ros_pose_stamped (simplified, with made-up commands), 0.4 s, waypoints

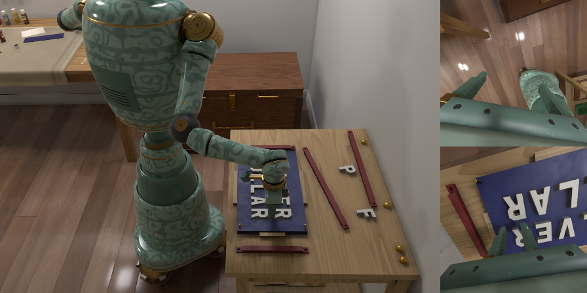R -157 -597 58, 1 1 -100, 87 50 1, 30. L 348 383 73, 0 0 -100, 0 -100 0, 110. Base. Camera -925 -943 1055, 62 43 -65, 53 -84 -5
right_pose: {position: {x: -0.1570, y: -0.5967, z: 0.0576}, orientation: {x: 0.500, y: 0.866, z: 0.005, w: 0.001}}
right_gripper: {position: 0.0297}
left_pose: {position: {x: 0.3484, y: 0.3833, z: 0.0733}, orientation: {x: 1.000, y: 0.000, z: 0.000, w: 0.000}}
left_gripper: {position: 0.1100}
base: {forward: 0.0000, left: 0.0000, turn_left: 0.000}

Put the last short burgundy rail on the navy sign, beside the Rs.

right_pose: {position: {x: -0.2555, y: -0.6522, z: 0.0450}, orientation: {x: 0.501, y: 0.866, z: 0.002, w: -0.002}}
left_pose: {position: {x: 0.3485, y: 0.3831, z: 0.0734}, orientation: {x: 1.000, y: 0.000, z: 0.000, w: 0.000}}
